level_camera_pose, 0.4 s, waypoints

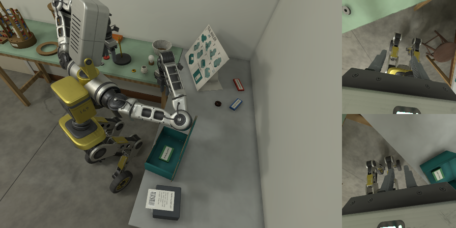R 16 708 704, 0 100 0, 73 0 -69, 26. L -309 667 927, 0 100 0, 73 0 -68, 63. Base. Camera 907, 6 79 61, 100 -7 0
R504677426500600500573500431026 L423667482500600500573500432063 B500500500

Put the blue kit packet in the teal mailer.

L423667482500600500572500431063 B510500508
